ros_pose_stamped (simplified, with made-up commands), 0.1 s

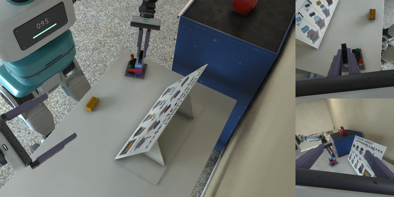R 456 -198 1127, 11 99 -7, 92 -13 -37, 128. L 318 327 874, 32 -57 -76, -87 -50 0, 15. Base. Camera 900 -369 1824, -35 46 -82, 76 65 4
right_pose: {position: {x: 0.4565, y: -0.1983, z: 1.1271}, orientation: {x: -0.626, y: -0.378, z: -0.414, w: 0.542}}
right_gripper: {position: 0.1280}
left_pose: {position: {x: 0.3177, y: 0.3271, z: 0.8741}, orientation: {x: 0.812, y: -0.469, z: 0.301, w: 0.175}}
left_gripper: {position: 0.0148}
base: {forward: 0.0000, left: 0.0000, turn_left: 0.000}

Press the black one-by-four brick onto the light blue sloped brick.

right_pose: {position: {x: 0.4565, y: -0.1984, z: 1.1267}, orientation: {x: -0.626, y: -0.378, z: -0.414, w: 0.542}}
left_pose: {position: {x: 0.3180, y: 0.3271, z: 0.8738}, orientation: {x: 0.812, y: -0.469, z: 0.301, w: 0.175}}
left_gripper: {position: 0.0000}
base: {forward: 0.0002, left: 0.0000, turn_left: 0.000}
